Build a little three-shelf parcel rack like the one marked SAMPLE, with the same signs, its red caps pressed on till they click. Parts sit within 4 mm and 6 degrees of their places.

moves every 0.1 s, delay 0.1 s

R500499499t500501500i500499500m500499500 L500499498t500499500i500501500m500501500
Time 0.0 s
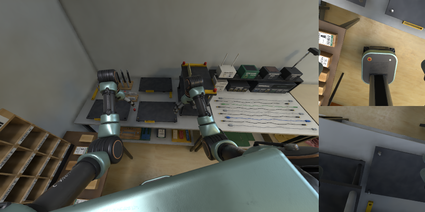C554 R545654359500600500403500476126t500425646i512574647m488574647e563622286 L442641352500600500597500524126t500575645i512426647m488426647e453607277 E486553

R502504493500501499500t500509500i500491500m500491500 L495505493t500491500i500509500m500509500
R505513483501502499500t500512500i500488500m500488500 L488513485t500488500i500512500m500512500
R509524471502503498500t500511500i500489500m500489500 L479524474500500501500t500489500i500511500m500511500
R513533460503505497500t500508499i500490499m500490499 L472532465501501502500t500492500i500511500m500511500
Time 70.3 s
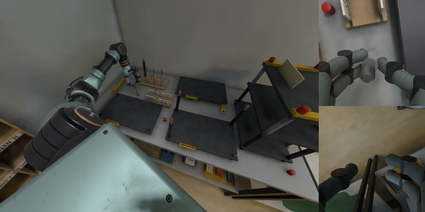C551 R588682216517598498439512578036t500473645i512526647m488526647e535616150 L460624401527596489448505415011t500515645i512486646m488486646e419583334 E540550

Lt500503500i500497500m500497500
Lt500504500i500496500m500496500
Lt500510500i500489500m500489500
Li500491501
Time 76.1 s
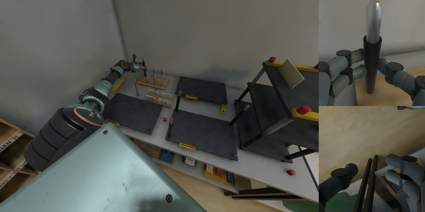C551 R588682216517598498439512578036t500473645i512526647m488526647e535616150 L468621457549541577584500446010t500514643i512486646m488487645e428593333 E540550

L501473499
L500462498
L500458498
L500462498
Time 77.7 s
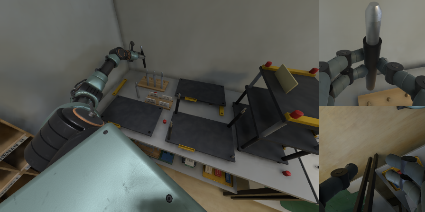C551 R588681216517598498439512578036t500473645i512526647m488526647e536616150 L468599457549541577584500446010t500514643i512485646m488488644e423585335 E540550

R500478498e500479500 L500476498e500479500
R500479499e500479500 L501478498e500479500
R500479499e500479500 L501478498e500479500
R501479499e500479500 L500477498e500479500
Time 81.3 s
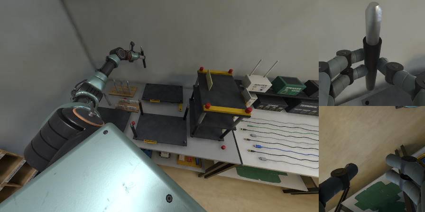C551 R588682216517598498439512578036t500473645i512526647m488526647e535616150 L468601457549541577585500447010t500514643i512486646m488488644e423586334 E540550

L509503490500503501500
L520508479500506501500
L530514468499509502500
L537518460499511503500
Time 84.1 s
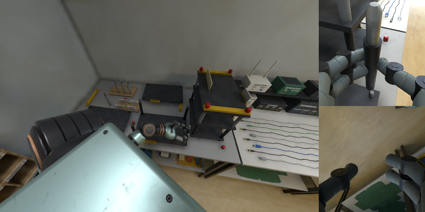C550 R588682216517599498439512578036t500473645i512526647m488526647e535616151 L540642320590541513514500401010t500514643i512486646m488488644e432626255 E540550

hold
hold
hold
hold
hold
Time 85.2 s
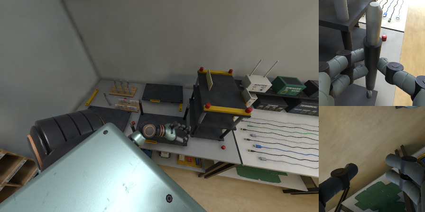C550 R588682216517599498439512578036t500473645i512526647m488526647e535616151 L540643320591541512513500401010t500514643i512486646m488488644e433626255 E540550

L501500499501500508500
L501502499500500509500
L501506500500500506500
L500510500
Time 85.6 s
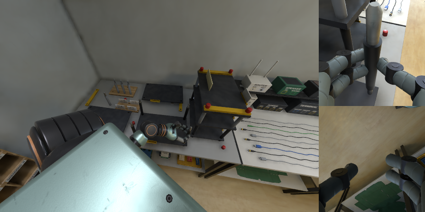C550 R588682216517599498439512578036t500473645i512526647m488526647e535616151 L540644320586549512513502401010t500514643i512486646m488488644e438627254 E540550

L499511500
L499513500
L499514500
L500511500
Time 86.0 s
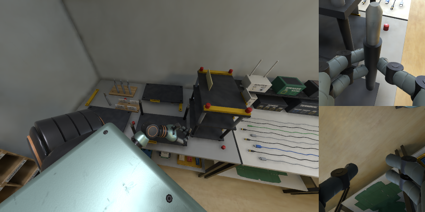C550 R588682216517599498439512578036t500473645i512526647m488526647e535616151 L540649320586550512513502401010t500514643i512486646m488488644e438627253 E540550

L500505500
hold
hold
Lt500483492i500518492m500513494
Lt500501500i500501500m500501500
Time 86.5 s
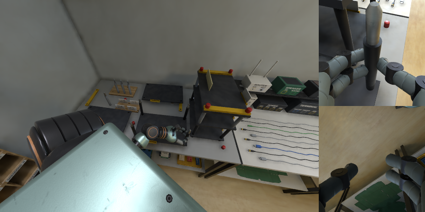C550 R588682216517599498439512578036t500473645i512526647m488526647e535616151 L540651320586550512513502401010t500514643i512486646m488488644e438627253 E540550

Lt500501500i500499500m500499500
Lt500502500i500497500m500497500
Lt500502500i500496500m500496500
Lt500508501i500491500m500490501
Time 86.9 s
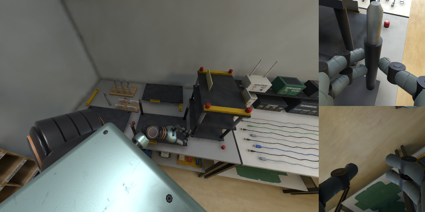C550 R588682216517599498439512578036t500473645i512526647m488526647e535616151 L540651320586550512513502401015t500517644i512483646m488486645e438627253 E540550

Lt500510501m500489501
Lt500507501m500491501
Lt500504501m500495501
hold
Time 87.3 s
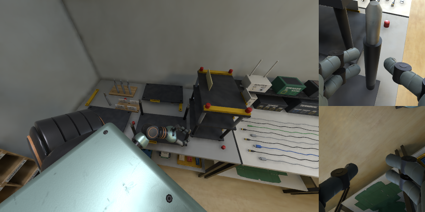C550 R588682216517599498439512578036t500473645i512526647m488526647e535616151 L540651320586550512513502401033t500526645i512475646m488476646e438627253 E540550

hold
hold
L494495499
L484487498
L475482500500500501500
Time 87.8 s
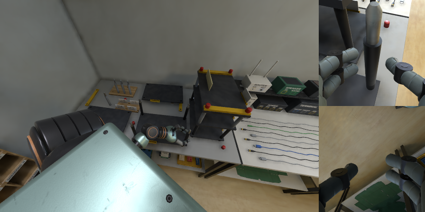C550 R587682216517599498439512578036t500473645i512526647m488526647e535616151 L539650320586550512513502401035t500527645i512475646m488474646e433626254 E540550

L470480505501501502500
L471486517501503505500t500495500i500504500m500504500
L479499538502505510500
L484509557503506515500t500495500i500504500m500504500
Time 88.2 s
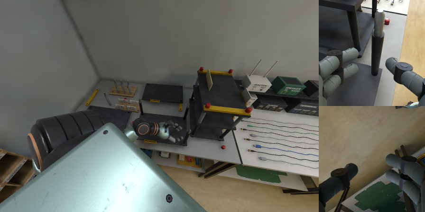C550 R588682216517598498439512578036t500473645i512526647m488526647e535616151 L527644324583554510510504401031t500525645i512476646m488476646e413617278 E540550

L484511563503505516500i500501500m500501500
L480508563503504517500t500489496i500508498m500508498
L477504560502503516500t500499500i500501500m500501500
L474501559502502515500t500492498i500506499m500506499
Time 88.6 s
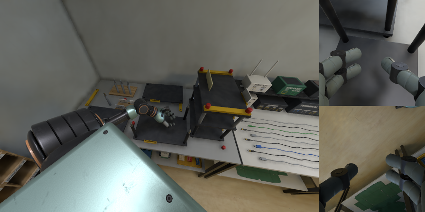C551 R588682216517599498439512578036t500473645i512526647m488526647e535616150 L519648349569572507501509400018t500517644i512481645m488481646e414611302 E540550

L470500559502502514500t500505502i500498501m500498501
L468499557502502513500
L466498556501502513500
L462499554501501512500
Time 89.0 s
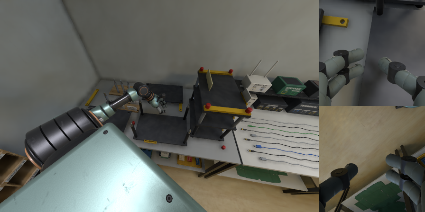C551 R588682216517598498439512578036t500473645i512526647m488526647e535616150 L506649374554584507496510401021t500520645i512481646m488481646e419605316 E540550

L459501549501501511500
L453504544502501510500
L449506539501501510500
L445509532501501510500
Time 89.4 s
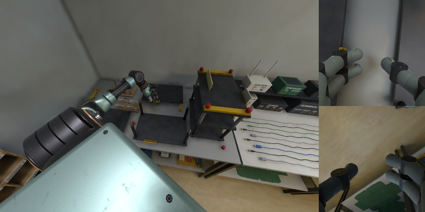C551 R588682216517599498439512578036t500473645i512526647m488526647e535616150 L487650395541591506492510401023t500521645i512480646m488480646e422600324 E540550

L443512524500502510500
L440515518500502510500
L441516512500502509500
L448516507500502508500
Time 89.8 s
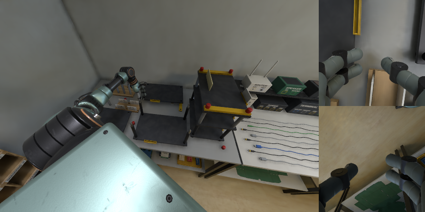C551 R588682216517599498439512578036t500473645i512526647m488526647e535616150 L463656405529596504488508401023t500521645i512480646m488480646e420595327 E540550

L459513504499502506500
L475508502500501504500
L490503500
hold
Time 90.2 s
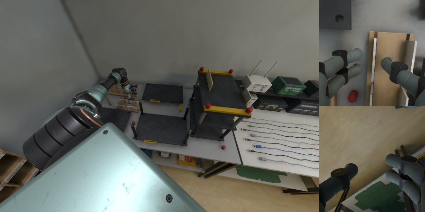C551 R588682216517598498439512578036t500473645i512526647m488526647e535616150 L448662407522598503486506401023t500521645i512480646m488480646e420594327 E540550

L501498498
hold
L500501498
L500508498499500500500
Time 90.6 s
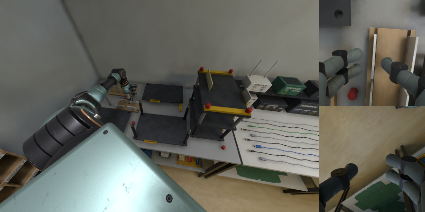C551 R588682216517598498439512578036t500473645i512526647m488526647e535616150 L448662407521598503486507401023t500521645i512480646m488480646e420594327 E540550

L500515497
L501519498
L500519498
L500516499
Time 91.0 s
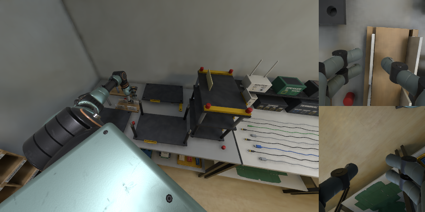C551 R588682216517598498439512578036t500473645i512526647m488526647e535616150 L448669406522598502486505401023t500521645i512480646m488480646e424597327 E540550

L500511499
L501504499
hold
hold
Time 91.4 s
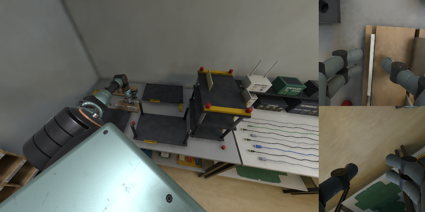C551 R588682216517598498439512578036t500473645i512526647m488526647e535616150 L448673406522598502486505401023t500521645i512480646m488480646e425599327 E540550

Lt500495500i500504500m500504500
hold
Lt500495500i500504500m500504500
Lt500495500i500504500m500504500
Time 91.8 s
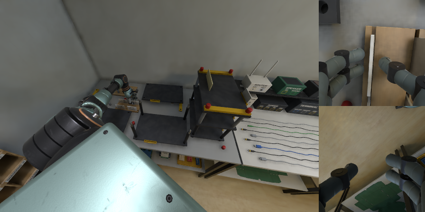C551 R588682216517598498439512578036t500473645i512526647m488526647e535616150 L448673406521598502486506401016t500516645i512484646m488483646e425599327 E540550

Lt500495500i500504500m500504500
Lt500495500i500504500m500504500
Lt500495500i500504500m500504500
Lt500495500i500504500m500504500
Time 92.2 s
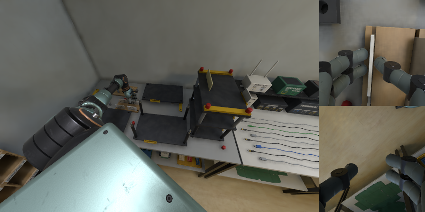C551 R588682216517598498439512578036t500473645i512526647m488526647e535616150 L448673406521598502486506401005t500510645i512488646m488488646e425599327 E540550

Lt500495500i500504500m500505500
Lt500498500i500505500m500505500
Lt500498498i500501499m500501499
Lt500491495i500505497m500505497
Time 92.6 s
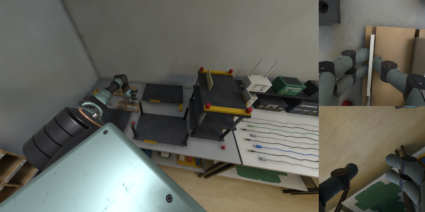C551 R588682216517598498439512578036t500473645i512526647m488526647e535616150 L448673406521598502486506401001t500509646i512491647m488490647e425599327 E540550

Lt500485492i500509495m500509495
Lt500484492i500511495m500511495
hold
Lt500486493
Lm500511495
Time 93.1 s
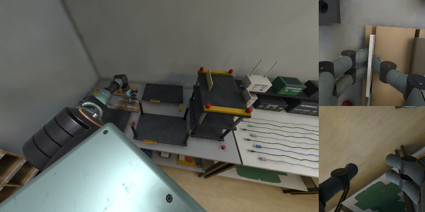C551 R588682216517598498439512578036t500473645i512526647m488526647e535616150 L448673406521598502486506401000t500506645i512491646m488491646e425599327 E540550

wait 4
L500498498
L500497498
hold
hold
L500499499
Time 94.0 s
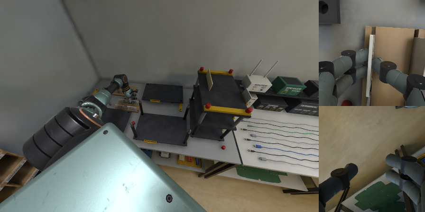C551 R588682216517598498439512578036t500473645i512526647m488526647e535616150 L448673406521598502486506401000t500506645i512491646m488491646e425598327 E540550

L500498499
L500489499
L501476499
L511467497
L525465495
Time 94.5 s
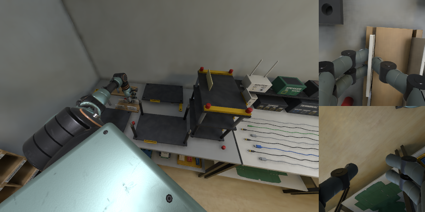C551 R588682216517598498439512578036t500473645i512526647m488526647e535616150 L448667406521598503486506401000t500506645i512491646m488491646e421596327 E540550

L542468492
L554473489501499500500
L558478483502499499500
L556481476502499499500
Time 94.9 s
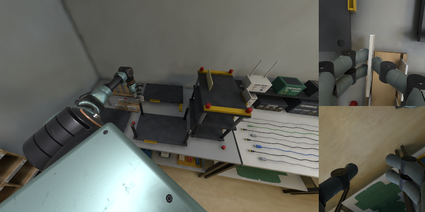C551 R588682216517598498439512578036t500473645i512526647m488526647e535616150 L466655403521598504486507401000t500506645i512491646m488491646e424599327 E540550

L551484466
L544488457501500500500
L534493448
L525498442500501501500
